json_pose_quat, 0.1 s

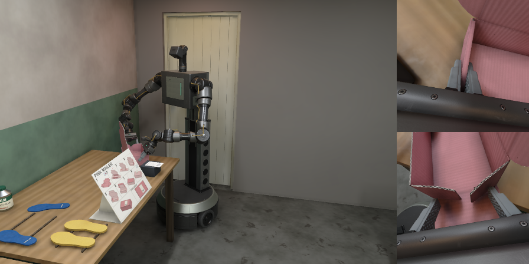R 461 -146 36, 28 68 -67, 92 -38 0, 89. L 567 137 47, 62 -25 -75, -37 -93 0, 8. Base. Camera 1607 1809 816, -66 -69 -28, -72 69 1
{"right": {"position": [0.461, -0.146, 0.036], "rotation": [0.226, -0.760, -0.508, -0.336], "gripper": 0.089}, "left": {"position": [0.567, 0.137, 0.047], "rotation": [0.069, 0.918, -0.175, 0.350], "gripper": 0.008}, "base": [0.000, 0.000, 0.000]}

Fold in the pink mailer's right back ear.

{"right": {"position": [0.472, -0.115, 0.036], "rotation": [0.228, -0.758, -0.512, -0.334], "gripper": 0.104}, "left": {"position": [0.567, 0.136, 0.047], "rotation": [0.071, 0.918, -0.175, 0.350], "gripper": 0.000}, "base": [0.000, 0.000, 0.001]}
